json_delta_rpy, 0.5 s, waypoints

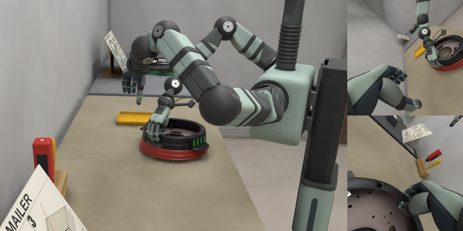R 443 118 77, 0 1 -100, 14 99 1, 7, tips 15 36 102, 17 56 105, 3 56 104, -10 55 101. L 426 330 294, 12 -12 -98, -70 70 -17, 60, tips 13 -3 104, 18 -76 105, 3 -75 105, -10 -77 102. Base. Camera -103 1272 611, 37 -87 -33, -91 -41 5

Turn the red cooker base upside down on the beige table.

{"right": {"position": {"x": -1.3, "y": -13.4, "z": 96.5}, "rotation": {"roll": 4.5, "pitch": -0.8, "yaw": 0.4}, "grip": 0.00, "thumb": {"thumb_x": -0.1, "thumb_y": 25.0, "thumb_z": -14.7}, "index": {"index_x": -0.4, "index_y": -18.0, "index_z": -6.8}, "middle": {"middle_x": 0.1, "middle_y": -8.4, "middle_z": -2.7}, "ring": {"ring_x": -0.4, "ring_y": -2.6, "ring_z": -0.7}}, "left": {"position": {"x": -1.0, "y": -0.5, "z": 0.6}, "grip": 0.75, "thumb": {"thumb_x": 0.1, "thumb_y": 0.2, "thumb_z": 0.0}, "index": {"index_x": -0.1, "index_y": 0.6, "index_z": -0.2}, "middle": {"middle_x": 0.0, "middle_y": -0.2, "middle_z": 0.0}, "ring": {"ring_x": 0.0, "ring_y": 0.2, "ring_z": 0.0}}, "base": {"forward": -0.1, "left": 0.0, "turn_left": 0.0}}
